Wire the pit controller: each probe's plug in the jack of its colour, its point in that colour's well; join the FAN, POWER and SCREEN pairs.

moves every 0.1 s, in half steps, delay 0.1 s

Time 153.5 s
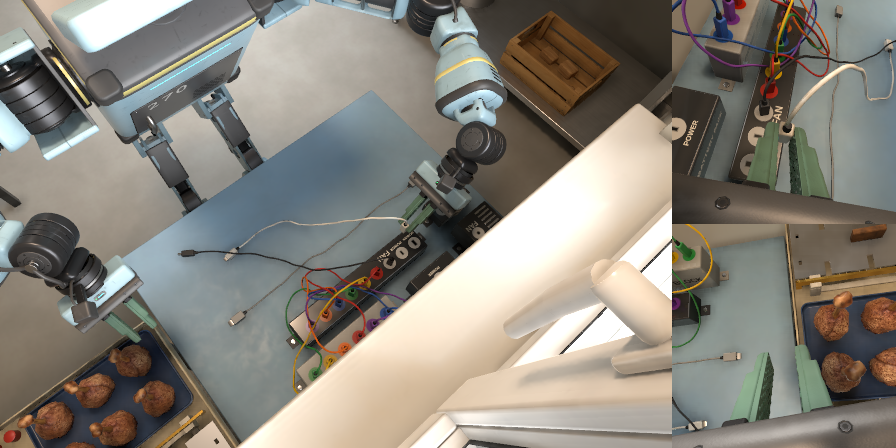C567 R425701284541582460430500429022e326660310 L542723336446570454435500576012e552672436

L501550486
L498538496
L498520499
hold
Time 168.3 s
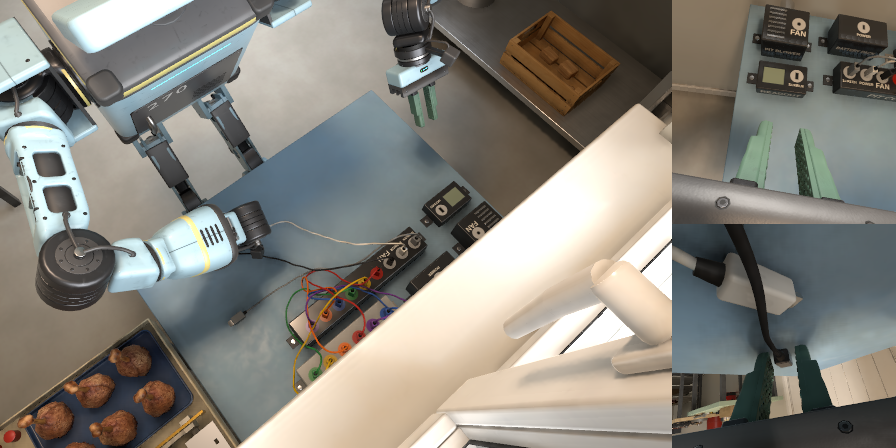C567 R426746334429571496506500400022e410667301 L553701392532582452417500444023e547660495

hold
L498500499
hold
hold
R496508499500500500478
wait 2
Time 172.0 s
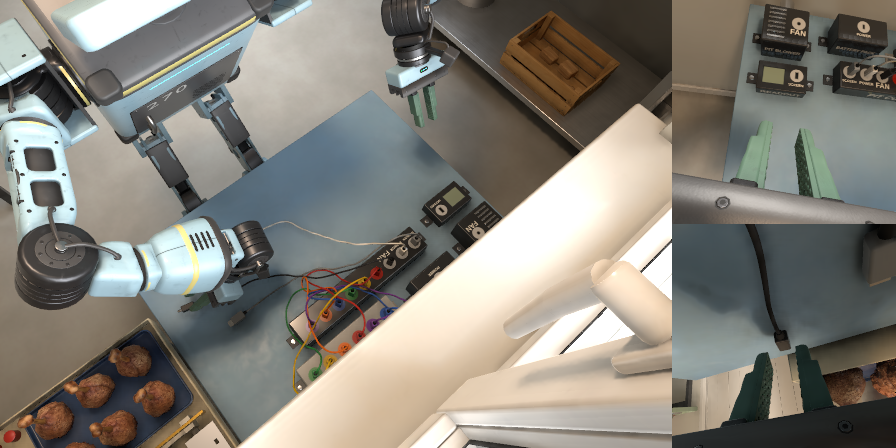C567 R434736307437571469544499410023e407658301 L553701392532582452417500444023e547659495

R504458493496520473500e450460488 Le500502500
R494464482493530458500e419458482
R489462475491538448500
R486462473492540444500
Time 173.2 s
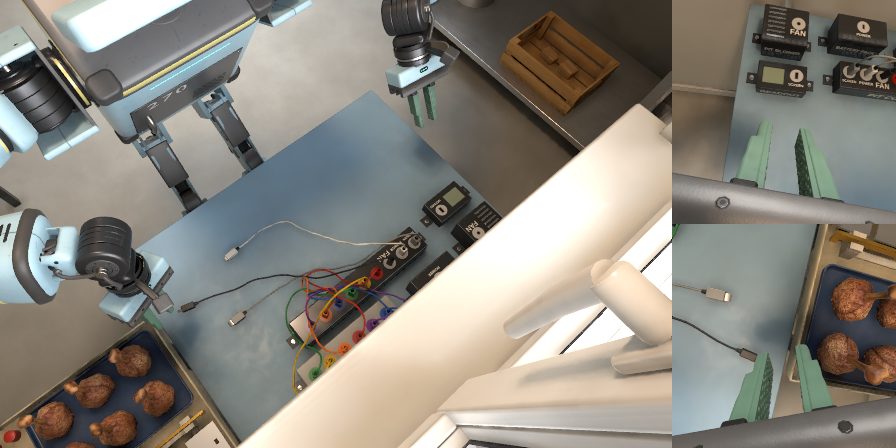C567 R428709290520594471451484414023e338655304 L553701392532582452417500444023e547659495

R489462473493530458500
R492470478494524469500
R494480485495516478500
R498492493497508487500
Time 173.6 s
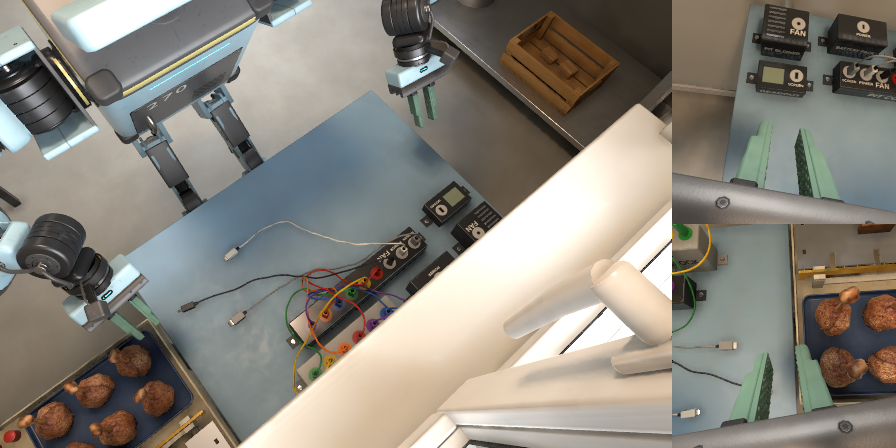C567 R426701285540582460431499428023e327660310 L553701392532582452417500444023e547659495

hold
R501500498
hold
R500500500 B501500500
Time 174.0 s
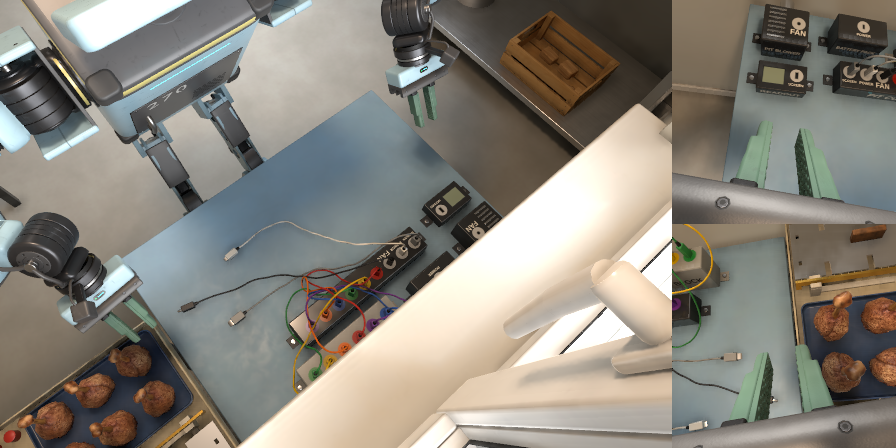C567 R426701284541582460430500429023e326660310 L553701392532582452417500444023e547659495

B511499501
B525498502
B535497502
B533497502
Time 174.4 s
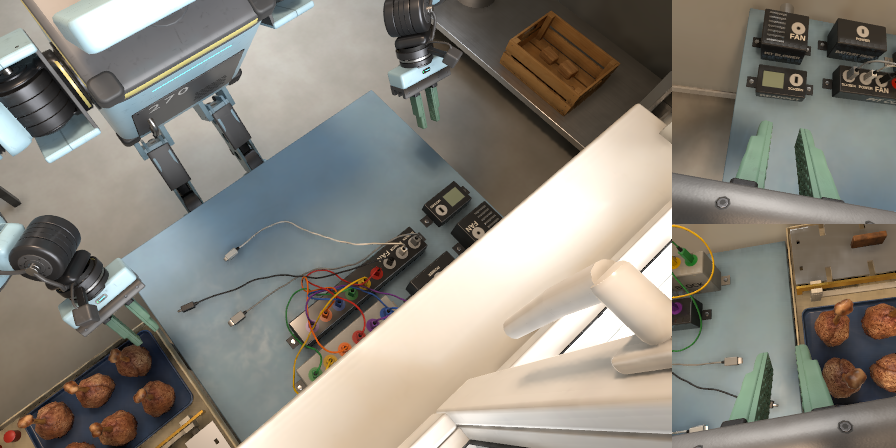C567 R430701280541582459430500428023e332660302 L557700387532582452417500444023e551659488

B520498501
hold
hold
hold
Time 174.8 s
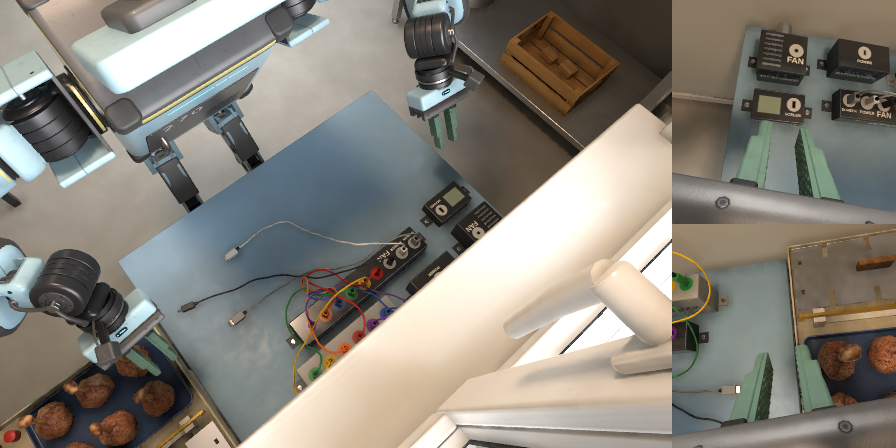C567 R434701273541582460430500428023e335660298 L561701381532582452417500444023e554659484

hold
hold
hold
hold
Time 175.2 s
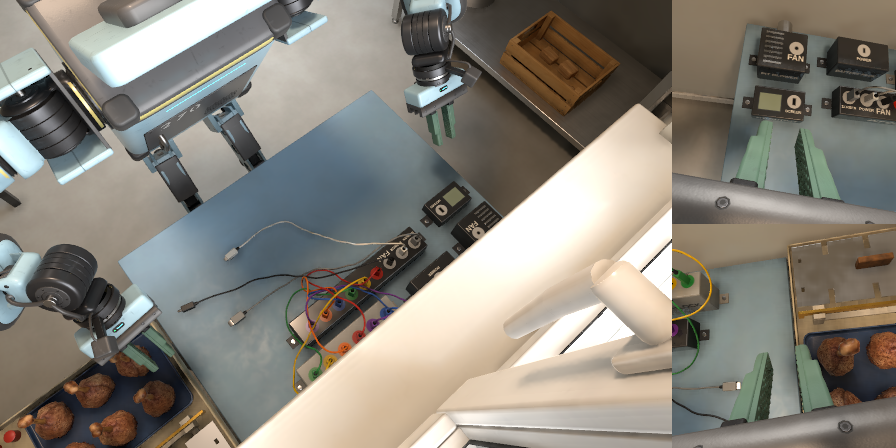C567 R435701273541582460430500428023e335660298 L562701381532582452417500444023e554659484

hold
hold
hold
L501500498
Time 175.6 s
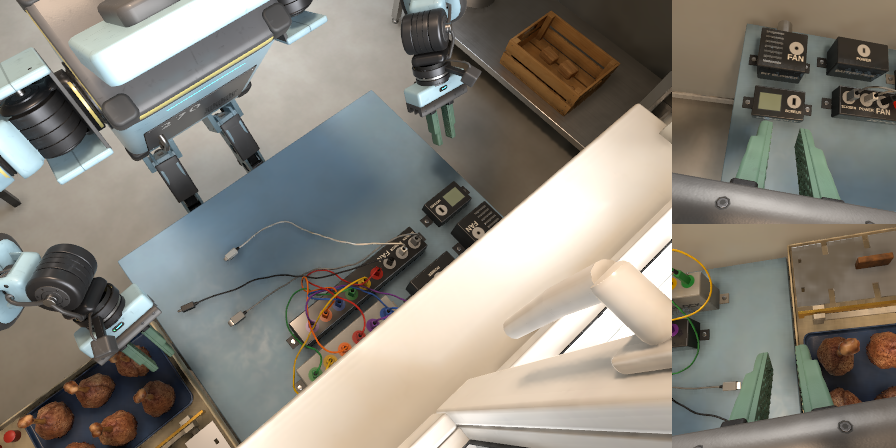C567 R434701273541582460430500428023e335660298 L562701381532582452417500444023e554659484

L501498496500502497500
L503496490497502495500
L506492484494504492500
L508490481493506489500
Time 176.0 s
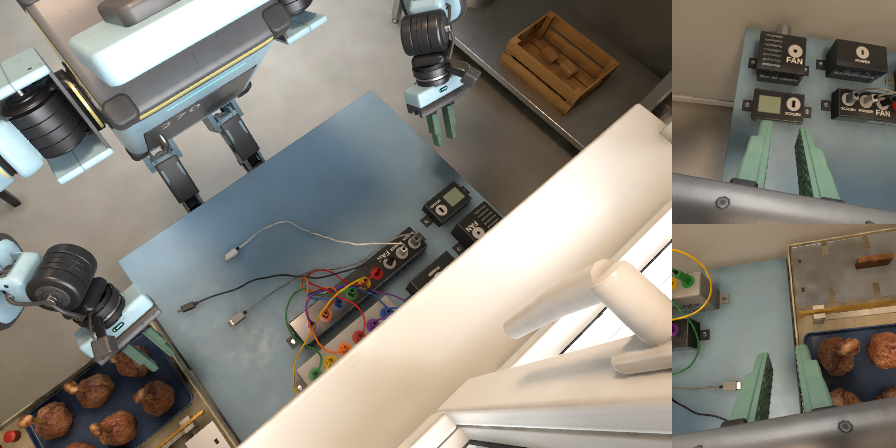C567 R434701273541582460430500428023e335660298 L562700379534580451417501445023e555659483

L509488476493508486500
L507484470493510484500
L508482465491510482500
L506478461488512480500
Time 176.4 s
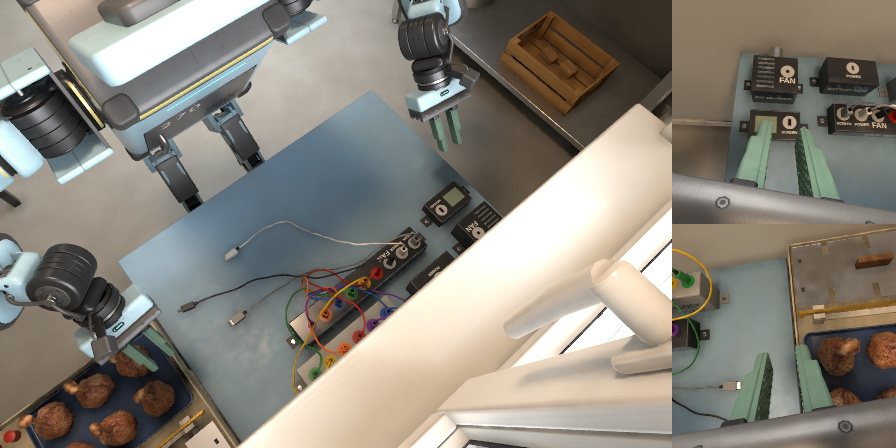C567 R434701273541582460430500428023e335660298 L564697372539572443413508451023e556658480

L503476456488516477500
L498472452486518476500
L495470449485520474500
L491468445485522472500
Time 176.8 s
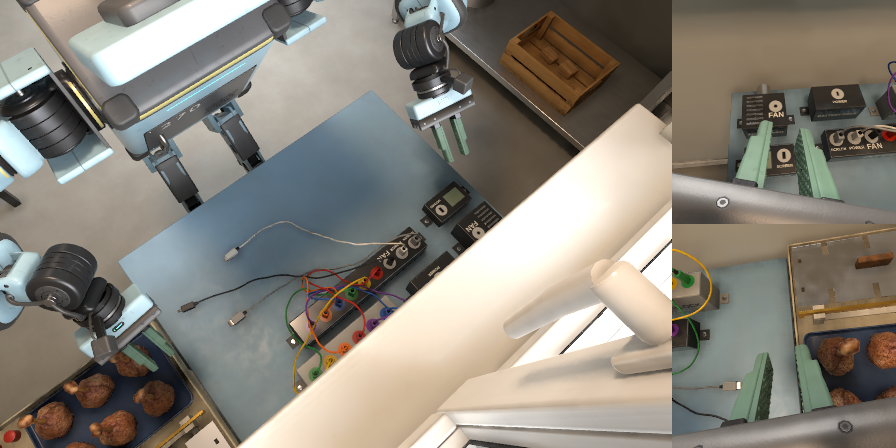C567 R434701273541582460430500428023e335660298 L564691363543560433410519460023e558657476

L483464442484526469500e507490470
L473462441483528468500e507490472
L463462441483530468500e507492467
L453462440484534466500e508496468
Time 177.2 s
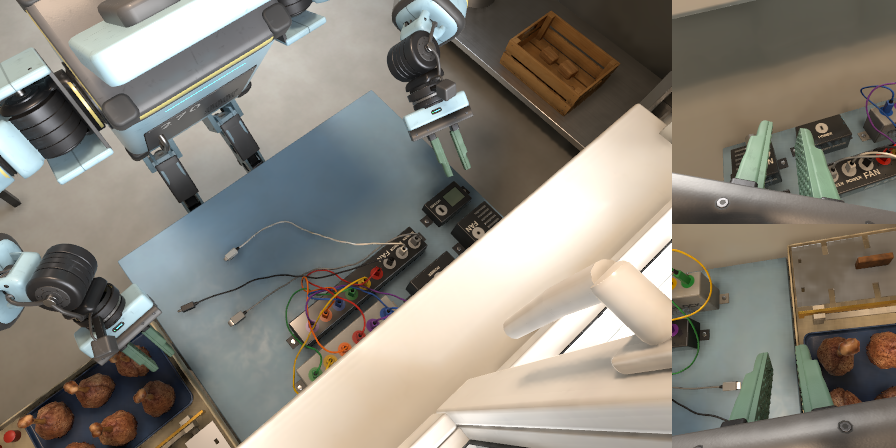C567 R434701273541582460430500428023e335660298 L559684351540542418410536475023e559655469

L445464441483536465500e508498468
L432466444481540463500e507498464
L421472448484542463500e506498461
L413474454485544462500e505498460
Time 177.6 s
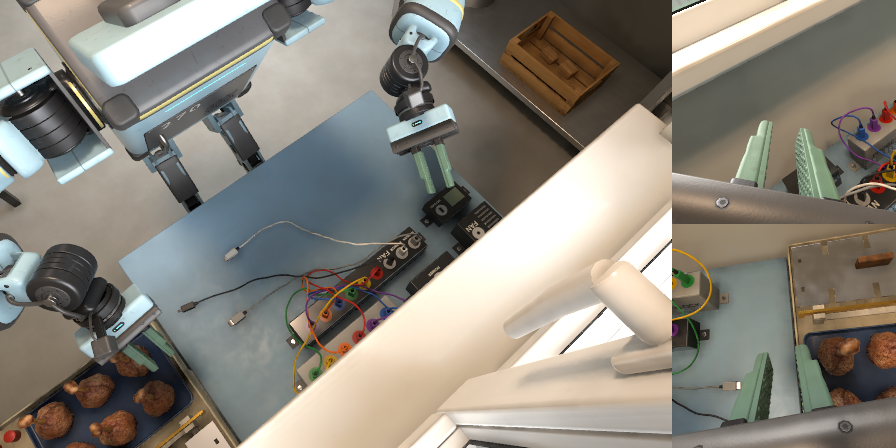C567 R434701273541582460430500428023e335660298 L546676338523522405419558494023e561654461

L403480461484544460500e506498461
L395490470485546459500e503500456
L389498478486548460500e505504460
L387506486488550459500e503508459
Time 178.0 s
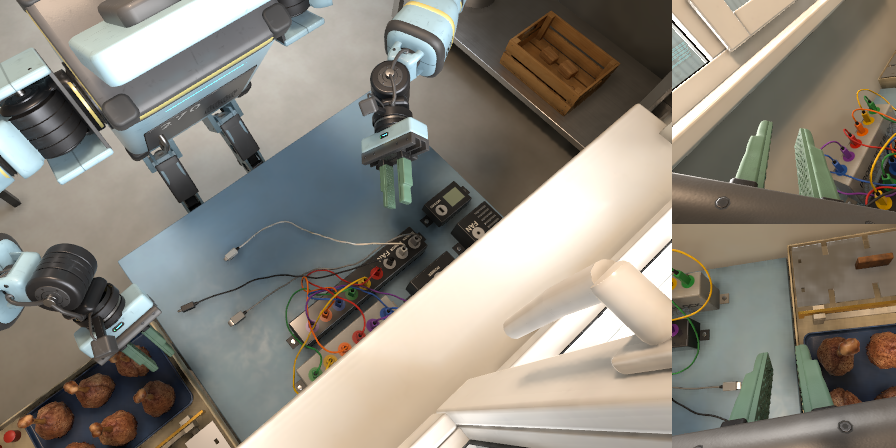C567 R434701273541582460430500428023e335660298 L524673330493509401441580511023e562654451

L385514495486550457500e503508459
L385524503487550456500e502508457
L389534512487550456500e500508456
L394540521487550456500e499508457
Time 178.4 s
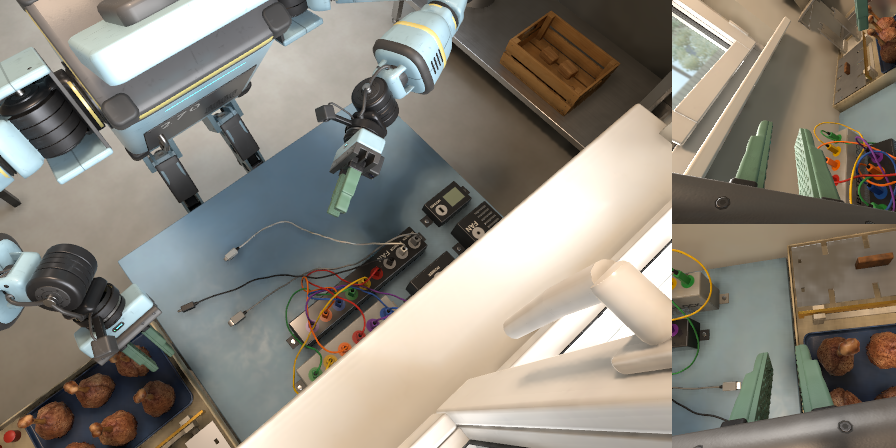C567 R434701273541582460430500428023e335660298 L498677329459508409477596518023e562656441

L400548526489548454500e497508456
Re501504498 L409556528489546454500e496512455
L418560533487546453500e493514455
L429562535486544454500
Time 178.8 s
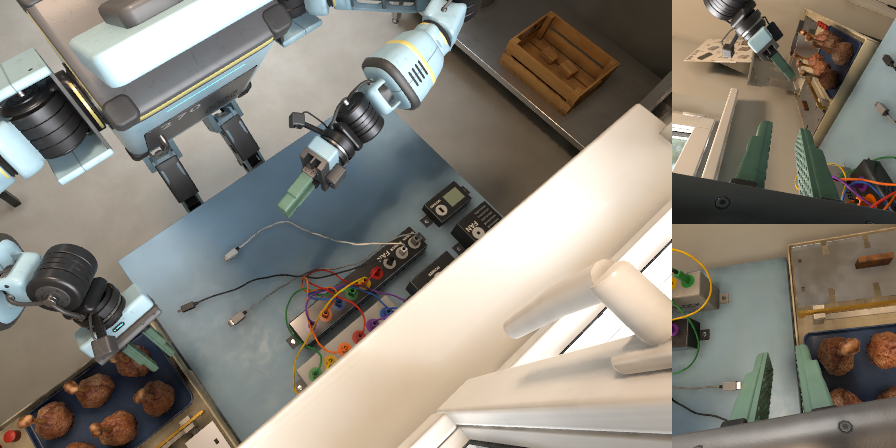C567 R434701273541582460430500428023e335661298 L477688335434519427517598511023e561657432

L438566534486540454500
L448566532486538454500e490508458
L457566530485536456500e491516464
L467566524483532458500e488516461
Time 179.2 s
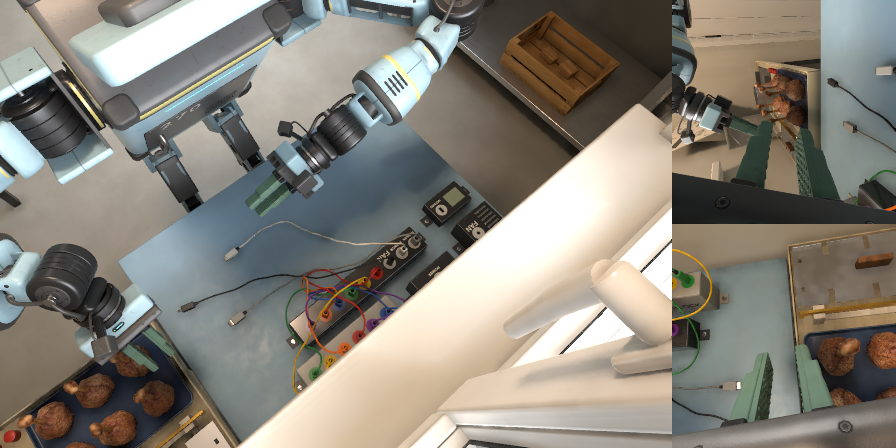C567 R434701273541582460430500428023e335660298 L464705343425540448553584487023e559661423

L472562521483532458500e488514461
L479558516484528460500e487514463
L485550508482526462500e485510464
L489548504481524463500e487512469
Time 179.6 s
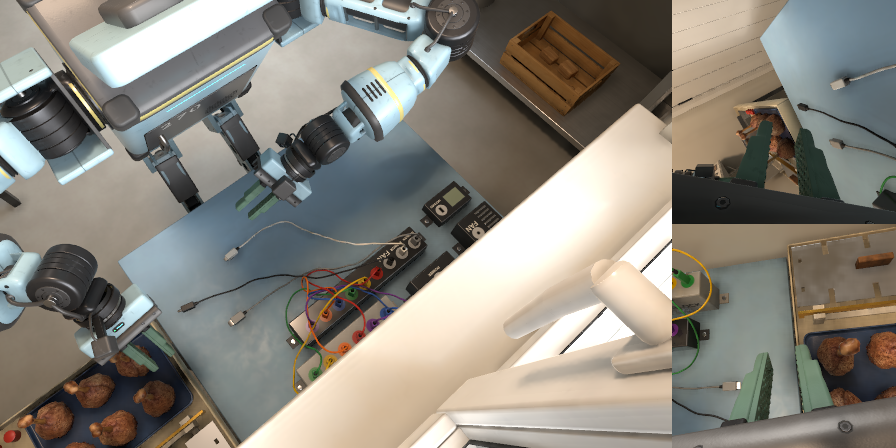C567 R434701273541582460430500428023e335661298 L459716346428554457569565467023e557664414

L492542501481520466500e487512471
L494538498482518469500e486514473
L495534493480516471500e489512475
L498528490481514473500e489510478
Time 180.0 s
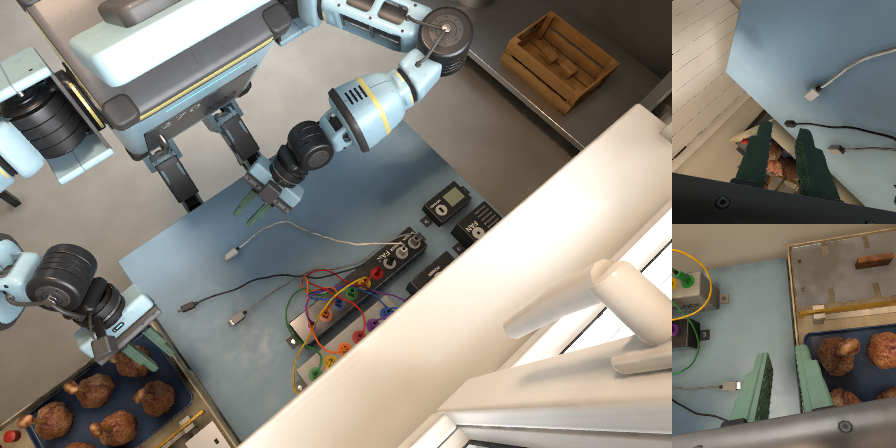C567 R434701273541582460430500428023e335661298 L457725346437565458576540448023e554666408

L498522490484512476500
L497518487484510479500
L497514487484510482500
L497510487486508483500
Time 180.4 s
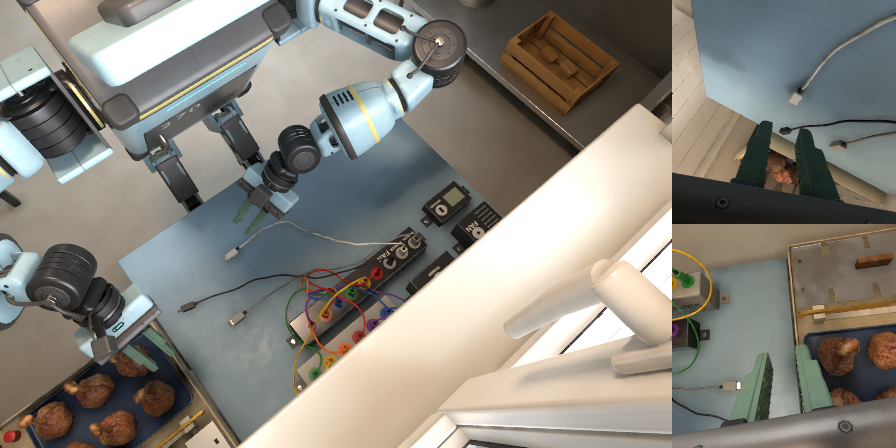C567 R434701273541582460430500428023e335661298 L456730343446570454575516436023e551669404

L499508489486506486500
L498506490489504488500
L498506493492504491500
L498504493492504494500
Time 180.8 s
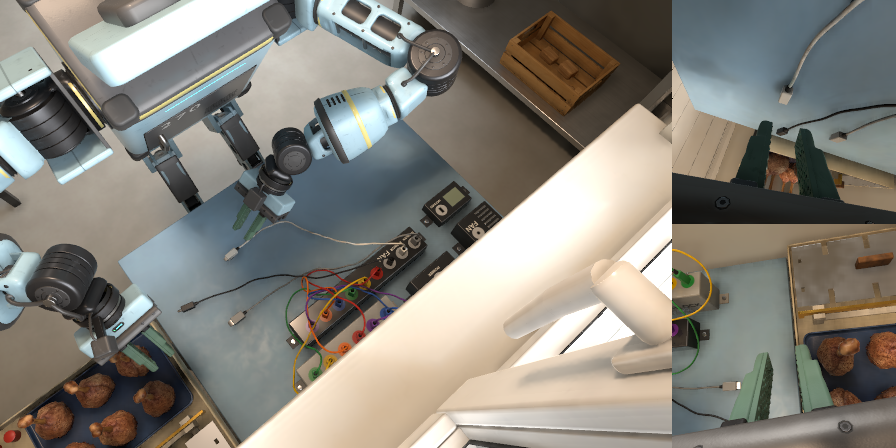C567 R434701273541582460430500428023e335661298 L456731341450571450574505433023e550671402

L499502494495502496500e497496495
L500500497497500497500
hold
hold
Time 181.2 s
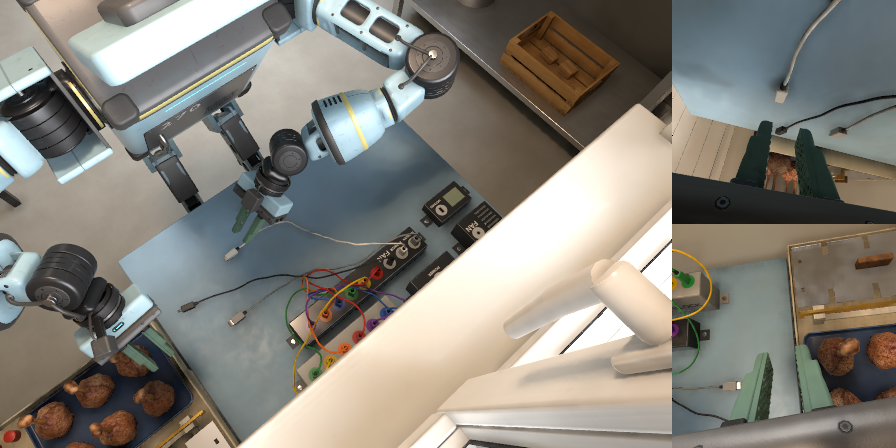C567 R434701273541582460430500428023e335661298 L456732340452571448573500432023e549671401

hold
L490520497500502500500
L479542491
L475552487500502500500
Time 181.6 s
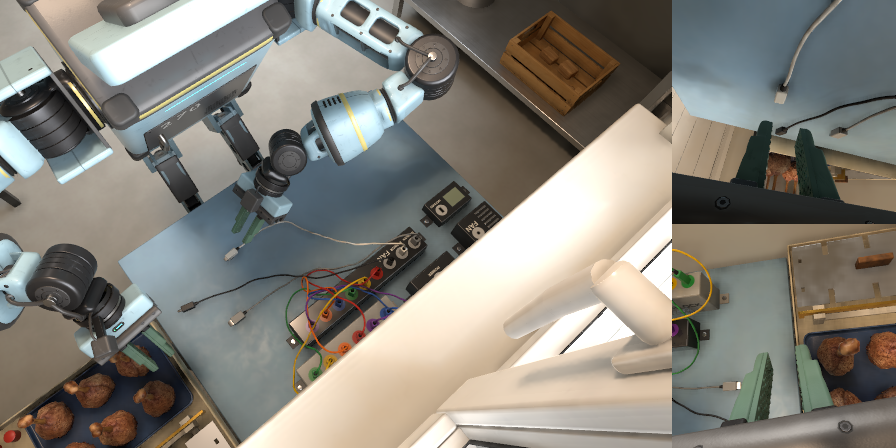C567 R434701273541582460430500428023e335661298 L454735339451571449573500431023e548675399

L476550482500502500500e474542475
L478542482e475530477
L485530487
L492516494
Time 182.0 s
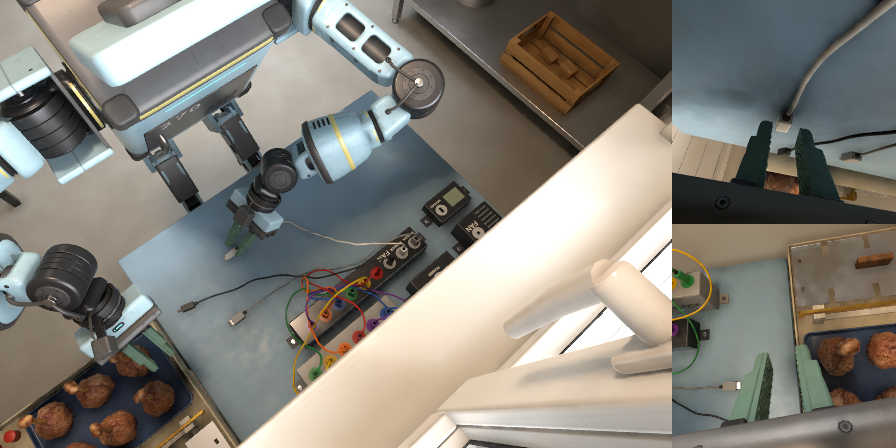C567 R434701273541582460430500428023e335661298 L449745336451571449572500430023e543683395

hold
hold
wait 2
L501500498500500500477
hold
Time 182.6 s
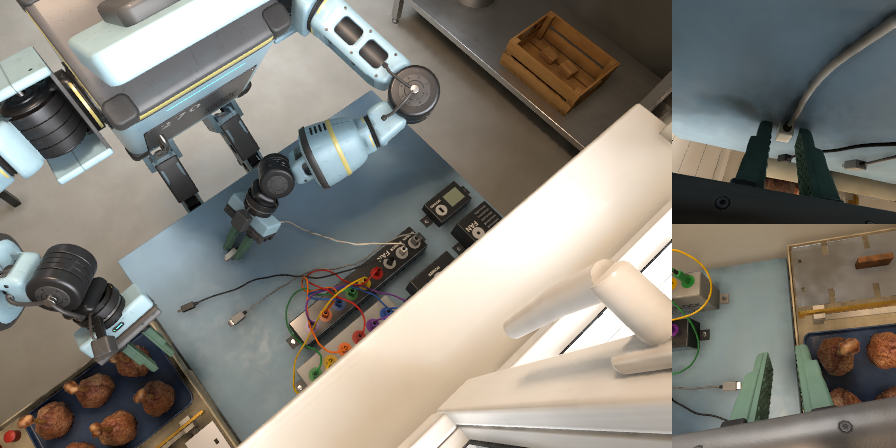C567 R434701273541582460430500428023e335661298 L449746335451571449572500430023e543683395

L500500500
hold
L499490502505494504500
L500472500512484510500
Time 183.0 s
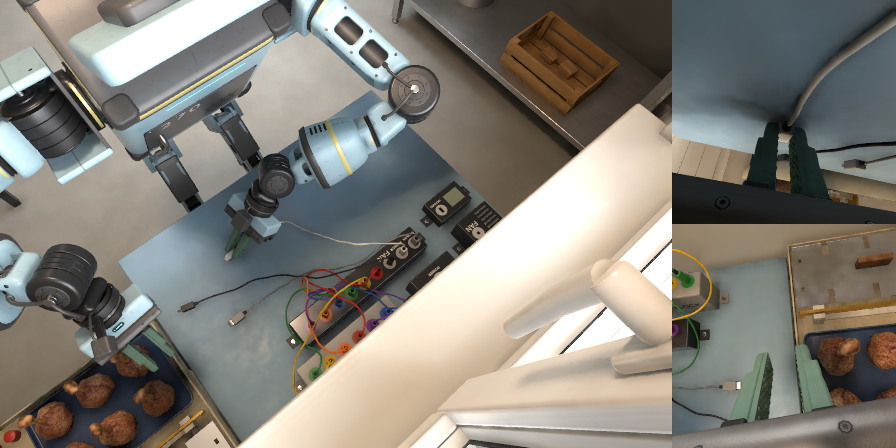C567 R434701273541582460430500428023e335661298 L449746335451571449572501431012e543683395

L503454503520474517500e511482506
L509438508526464525500e514484514
L522436518533454530500e527488530
L534444531537450533500e534496547
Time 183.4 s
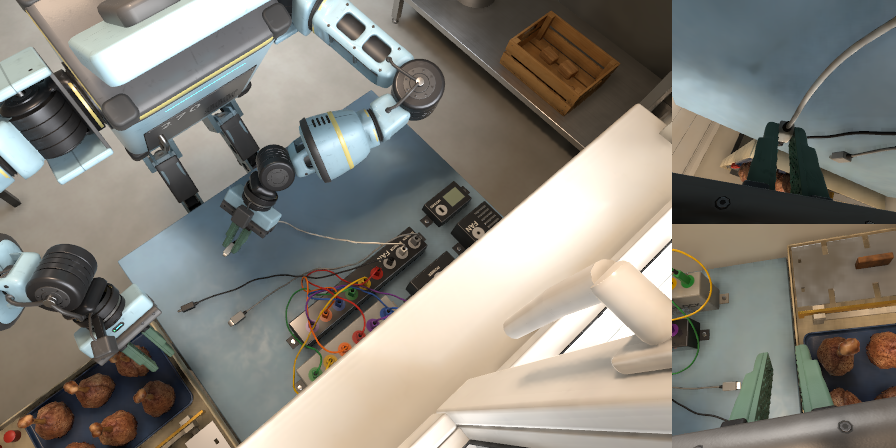C567 R434701273541582460430500428023e335661298 L450735336451572450584523451012e547680399

L546458541537448536500e540504564
L560472553537448536500e546510585
L571482559539448535500e548508599
L576486558539448535500e543502608
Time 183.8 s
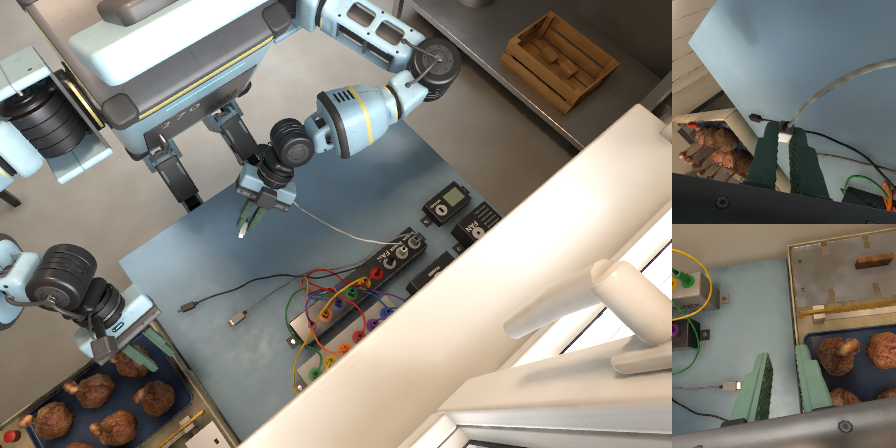C567 R434701273541582460430500428023e335661298 L464726348451573452582557503012e556682417

L579488552539448535500e536494610
L581488547539448535500e527488611
L586486538539448535500e520482608
L589486527537448536500e511478600
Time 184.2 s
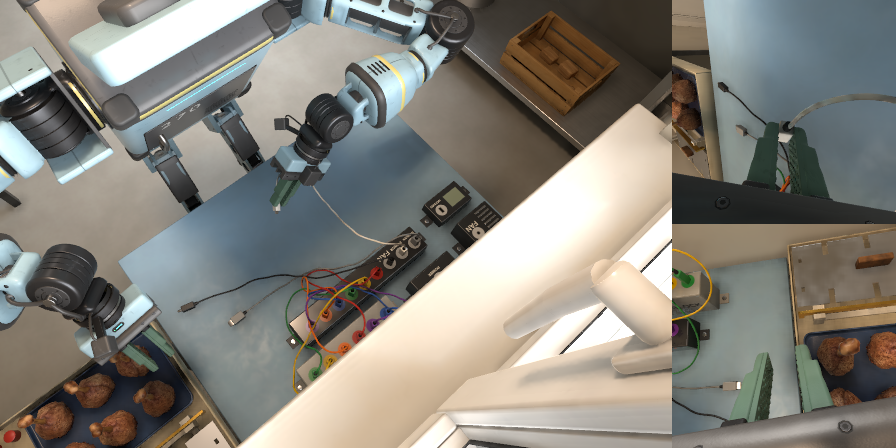C567 R434701273541582460430500428023e335661298 L480724358451573453558568545012e562679441

L593484520537448536500
L595482514539448535500
L596482510539448535500
L597482505539448535500
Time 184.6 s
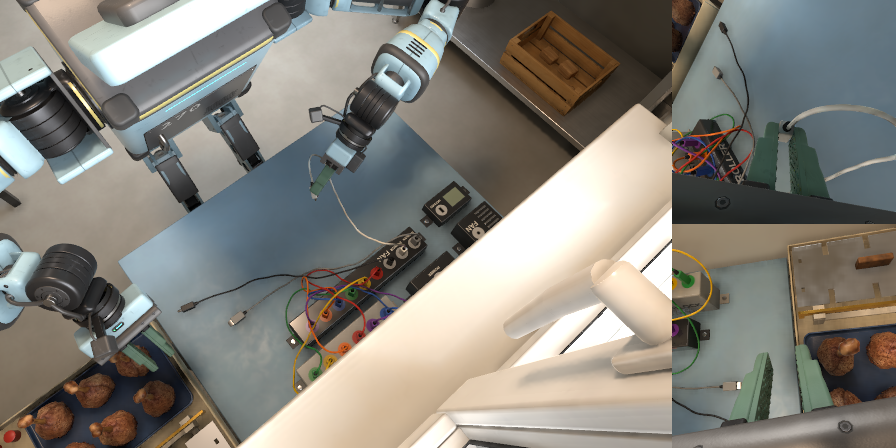C567 R434701273541582460430500428023e335661298 L501720362449573454515560579012e562675459

L597482505539448535500
L599482507539448535500
L597482505537448536500
L597484502537448536500
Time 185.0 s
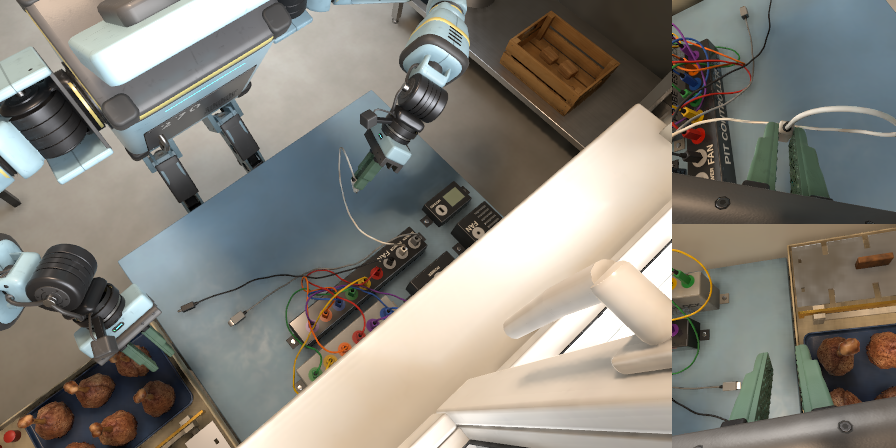C567 R434701273541582460430500428023e335661298 L522716364447572455467532589012e561673466

L596490491534454531500
L597498474528466523500e507492470
L595508451517480514500
L590518429506490505500
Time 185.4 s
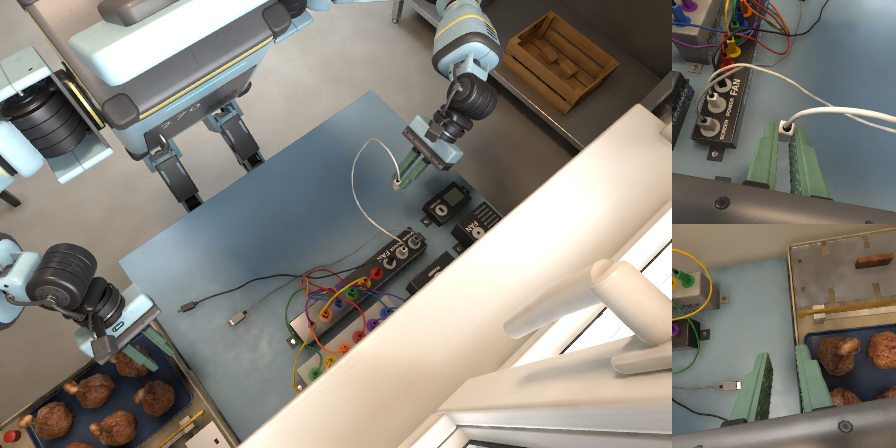C567 R434701273541582460430500428023e335661298 L544715360446571455437502578012e562672460

L582528414
L571530405
L555528403
L538524407
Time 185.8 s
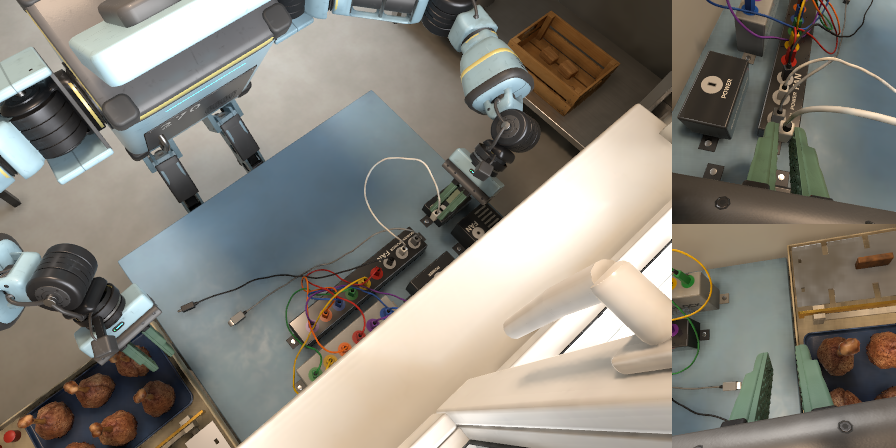C567 R435701273541582460430500428023e335661298 L561720342445570455435499576012e562676436

L519520417
L500516428
L487510440
L482506453
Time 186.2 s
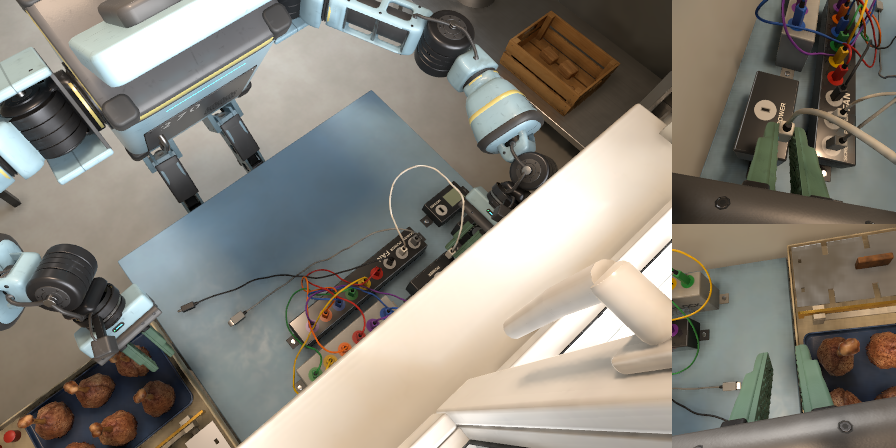C567 R434701273541582460430500428023e335661298 L564724325445570455435499576012e557678416

L484504469
L492502485
hold
hold
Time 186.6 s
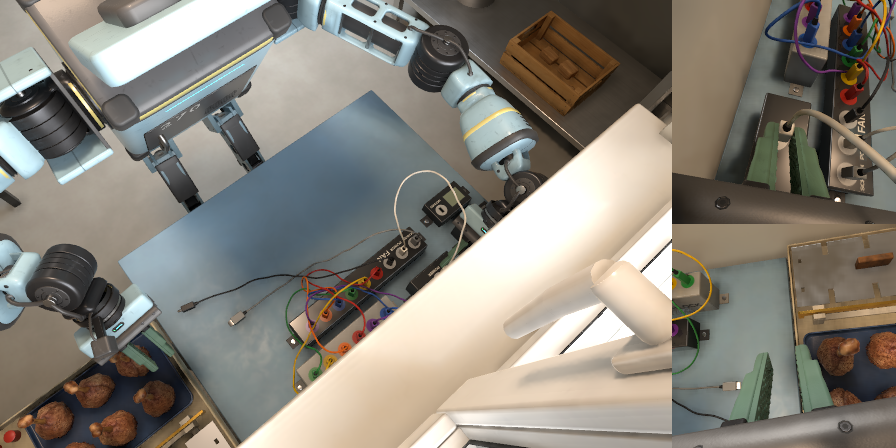C567 R434701273541582460430500428023e335661298 L561724319446571454435499576012e555678413

hold
hold
hold
hold
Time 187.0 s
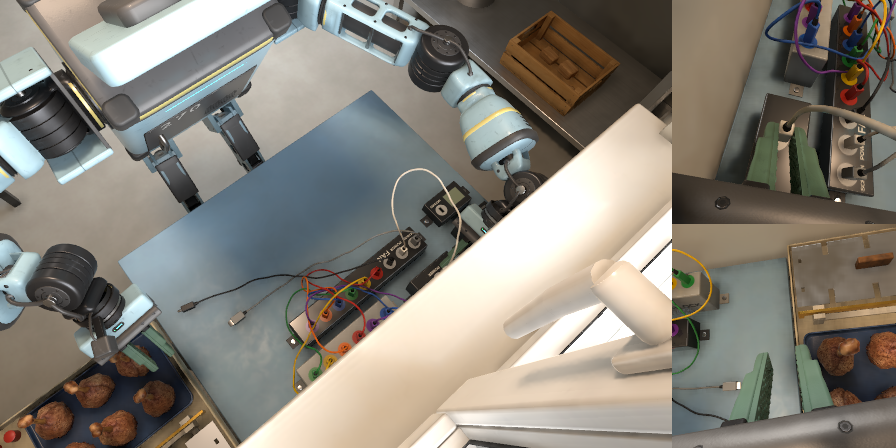C567 R434701273541582460430500428023e335661298 L561724319446571454435500576012e555678413

hold
hold
hold
hold
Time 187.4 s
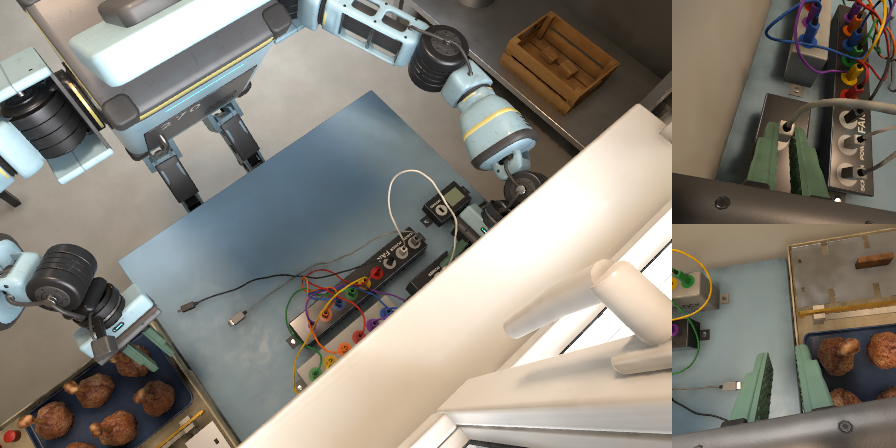C567 R434701273541582460430500428023e335661298 L561724319446571454435500576012e555678413

hold
hold
hold
hold
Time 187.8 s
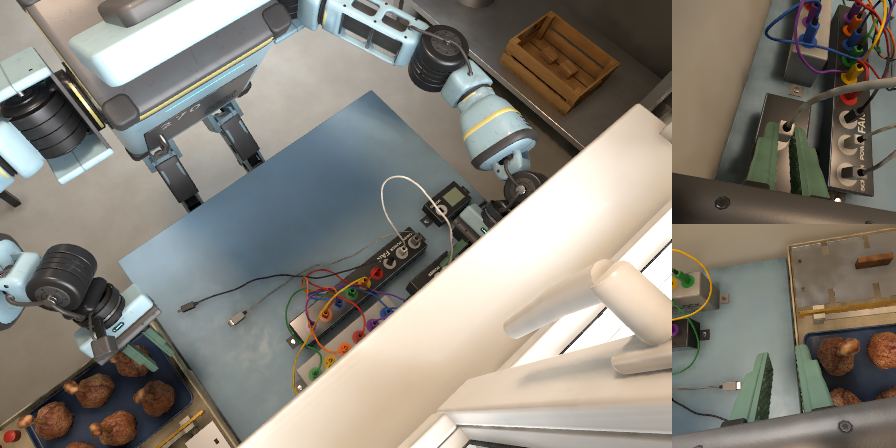C567 R434701273541582460430500428023e335661298 L561724319446571454435500576012e555678413

hold
hold
hold
hold
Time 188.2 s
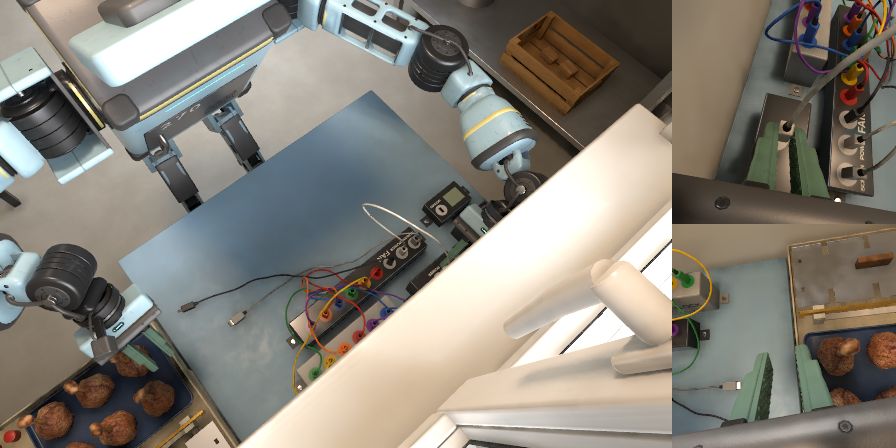C567 R434701273541582460430500428023e335661298 L561724319446571454435500576012e555678413

hold
hold
hold
hold
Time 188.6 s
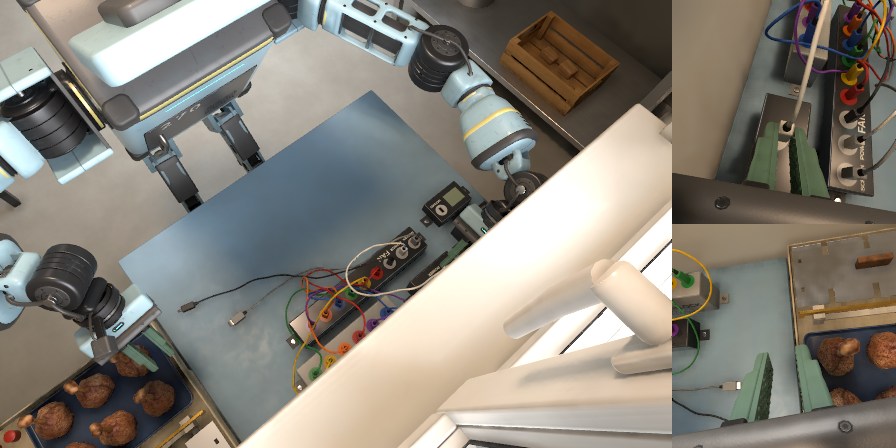C567 R434701273541582460430500428023e335661298 L561724319446571454435500576012e555678413

hold
hold
hold
hold
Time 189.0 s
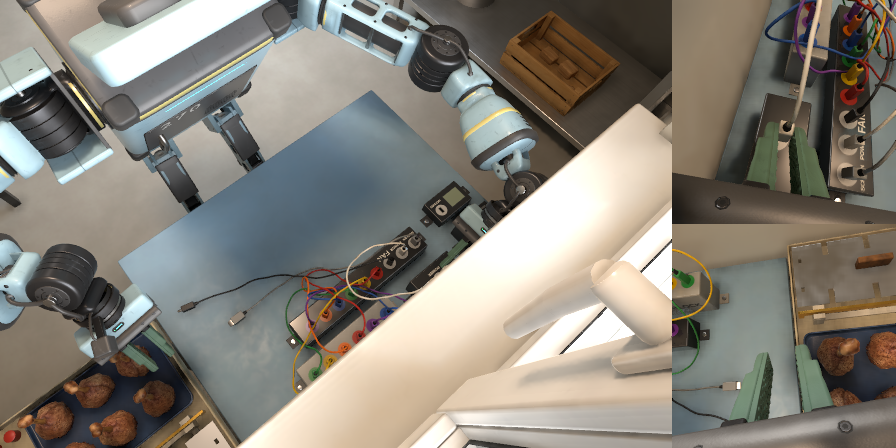C567 R434701273541582460430500428023e335661298 L561724319446571454435500576012e555678413

L500510497
L498518493
L498518493
L500514497
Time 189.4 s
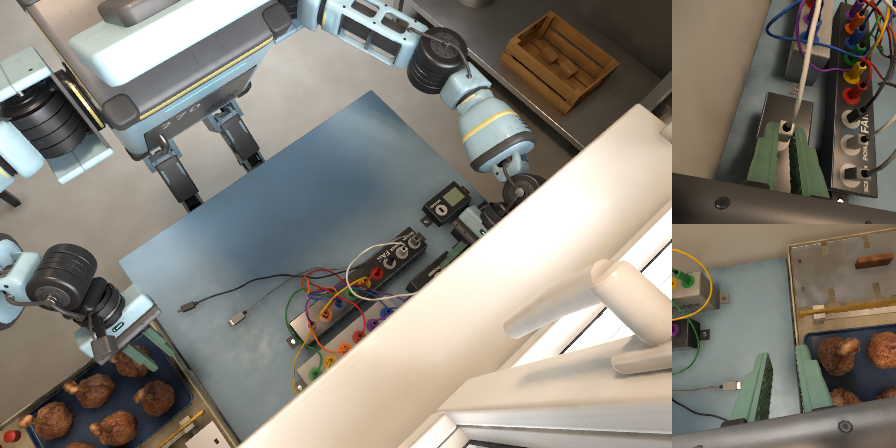C567 R434701273541582460430500428023e335661298 L561727318446571454435499576012e554680411

L498512499
L500512500
L500516500
L500522500
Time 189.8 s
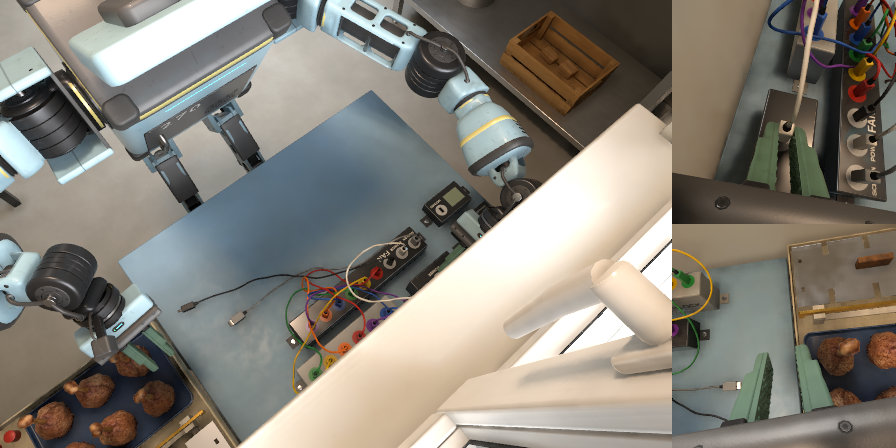C567 R434701273541582460430500428023e335661298 L561729318446571454435500576012e554681411

L500530500
L500536500501500498500
L500532500
L500530500
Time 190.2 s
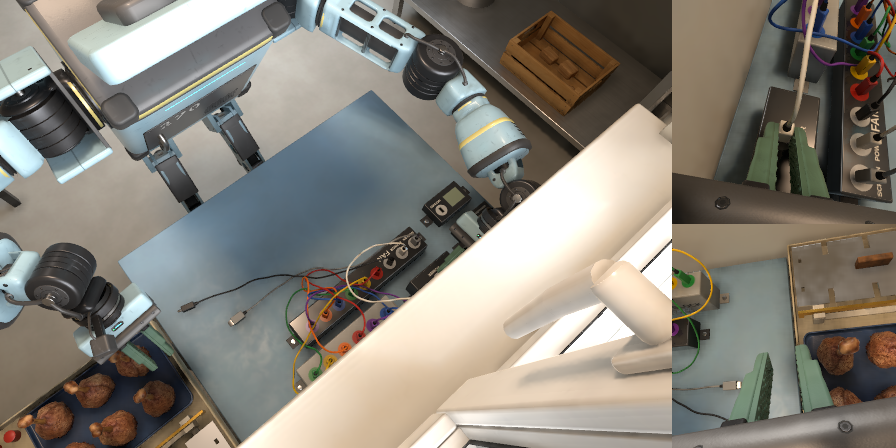C567 R434701273541582460430500428023e335661298 L561730318445569453435501576012e553682410

L500524500
L500514500
L500506500
L500498500
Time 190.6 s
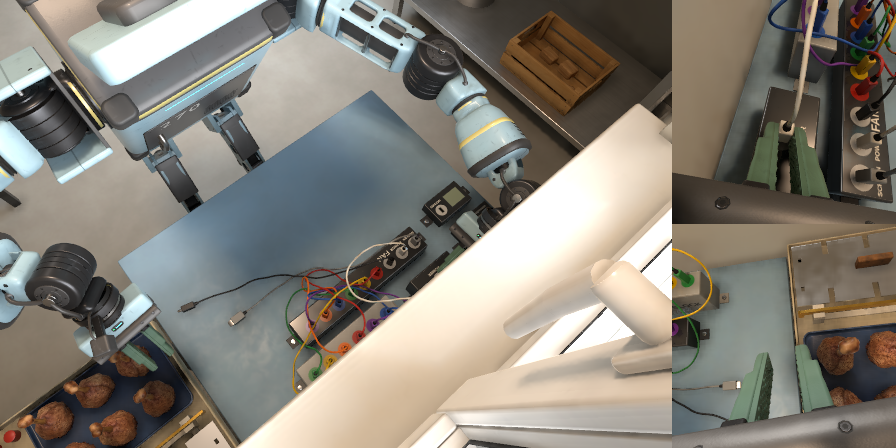C567 R434701273541582460430500428023e335661298 L561730318445570453435500576012e553682411

L500496500
hold
hold
L500496500500500500510
